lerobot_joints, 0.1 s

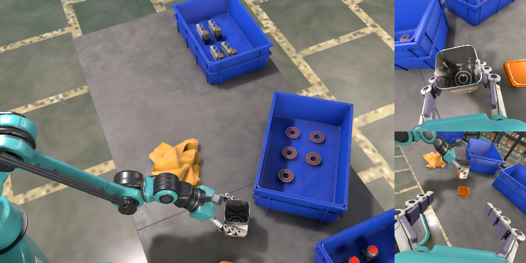R joints 43 16 130 58 94 89, 494 -314 1076, 52 67 -53, 78 -63 -2, 116. L joints -16 40 142 11 40 166, 718 -57 938, 70 -33 -63, -43 -90 0, 68. Torso joints 137. Camera 499 -466 2035, 15 55 -82, 94 -34 -5
{"right_j1.pos": 43.1, "right_j2.pos": 16.2, "right_j3.pos": 130.3, "right_j4.pos": 58.3, "right_j5.pos": 94.2, "right_j6.pos": 88.8, "right_grip.pos": 100, "left_j1.pos": -16.3, "left_j2.pos": 39.5, "left_j3.pos": 141.7, "left_j4.pos": 11.1, "left_j5.pos": 39.8, "left_j6.pos": 166.1, "left_grip.pos": 59, "t1.pos": 137.5}

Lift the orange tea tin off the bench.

{"right_j1.pos": 43.1, "right_j2.pos": 16.1, "right_j3.pos": 130.3, "right_j4.pos": 58.3, "right_j5.pos": 94.2, "right_j6.pos": 88.7, "right_grip.pos": 100, "left_j1.pos": -16.3, "left_j2.pos": 38.1, "left_j3.pos": 140.3, "left_j4.pos": 11.1, "left_j5.pos": 39.9, "left_j6.pos": 166.0, "left_grip.pos": 52, "t1.pos": 137.4}
